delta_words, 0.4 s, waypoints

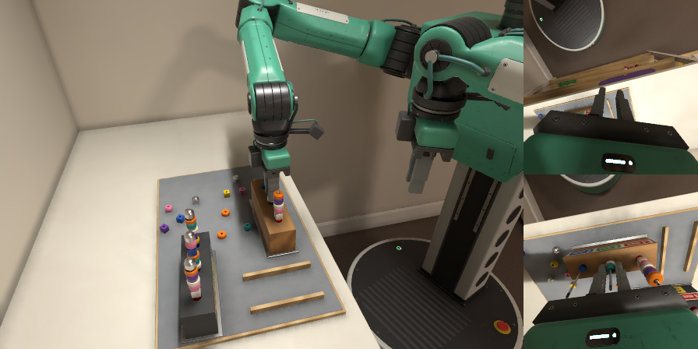R 8 479 621, 0 100 -1, 24 -1 -97, 18. L 238 346 469, -1 100 0, -22 0 -98, 20. Camera 587, -2 57 82, 100 3 0

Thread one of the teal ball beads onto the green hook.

R right 0 open 14 L right 0 tipaway 0
